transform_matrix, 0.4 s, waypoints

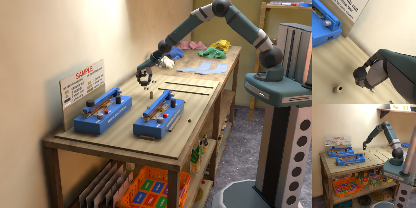R 603 -365 98, 0 0 -100, 82 -58 0, 20, tips 16 22 124, 15 70 125, 7 44 63. Base. Camera 1067 1419 701, -27 -89 -37, -96 28 1
matrix: 0.577 0.817 0.003 0.603 0.817 -0.577 -0.001 -0.365 0.000 0.003 -1.000 0.098; gripper: 0.020; thumb: 0.016 0.022 0.124; index: 0.015 0.070 0.125; middle: 0.007 0.044 0.063
base: 0.000 0.000 0.000

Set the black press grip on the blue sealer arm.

matrix: 0.443 0.897 -0.002 0.624 0.897 -0.443 -0.003 -0.263 -0.003 0.000 -1.000 0.118; gripper: 0.005; thumb: 0.016 0.033 0.122; index: 0.017 0.059 0.123
